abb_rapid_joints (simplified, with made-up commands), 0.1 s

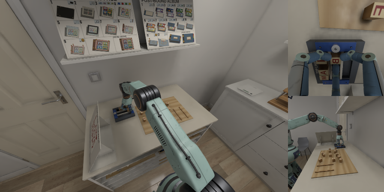R joints -7 61 54 0 61 -143, 659 80 40, 0 1 -100, -87 50 1, 25, tips 0 -21 132, 17 9 132, -18 10 132. Torso joints 311. Base. Camera 48 177 722, 70 -29 -65, -39 -92 0
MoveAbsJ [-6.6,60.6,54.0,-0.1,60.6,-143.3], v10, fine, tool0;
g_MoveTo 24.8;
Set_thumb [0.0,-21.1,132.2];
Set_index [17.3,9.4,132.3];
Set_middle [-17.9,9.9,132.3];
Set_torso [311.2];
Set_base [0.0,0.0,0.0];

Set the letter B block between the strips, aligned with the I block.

MoveAbsJ [-6.6,60.6,54.2,-0.1,60.4,-143.3], v10, fine, tool0;
g_MoveTo 10.0;
Set_thumb [0.0,-19.1,130.2];
Set_index [14.3,8.4,130.3];
Set_middle [-14.9,7.9,130.3];
Set_base [-0.1,0.0,0.0];
